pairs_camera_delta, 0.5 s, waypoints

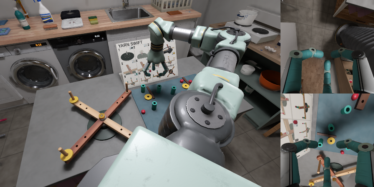R 78 -111 750, 0 68 73, 3 73 -68, 53, tips 0 -34 136, 30 17 135, -30 17 135. L -468 363 123, 0 68 73, 47 -65 60, 22, tips 0 19 133, 17 -10 133, -16 -9 133. Base. Head -61 47. Camera 634, 0 -68 -73

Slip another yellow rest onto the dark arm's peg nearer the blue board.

R: position x=+190 y=-8 z=+56 rotation rx=+0.1 ry=+5.2 rz=+5.4 grip=+1 index index_x=+0 index_y=+0 index_z=+0 middle middle_x=+0 middle_y=+0 middle_z=+0 | L: position x=+0 y=+0 z=+0 grip=+1 thumb thumb_x=+0 thumb_y=+1 thumb_z=+0 index index_x=+0 index_y=+0 index_z=+0 middle middle_x=+0 middle_y=-1 middle_z=+0 | base forward=+0 left=+0 turn_left=+0.0
